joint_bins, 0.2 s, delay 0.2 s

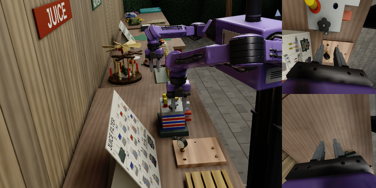R joints 127 106 57 126 -55 -122 5, 351 -434 1032, -1 0 -100, -86 51 0, 30. L joints 108 27 68 112 76 84 -55, 412 43 1008, 0 -1 -100, -93 36 0, 33. Torso joints 830. Base. Camera 817 1016 1548, -23 -89 -40, -96 28 -8

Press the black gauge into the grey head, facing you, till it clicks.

128 128 128 128 128 128 128 81 125 136 125 129 124 126 151 91 128 128 128 128
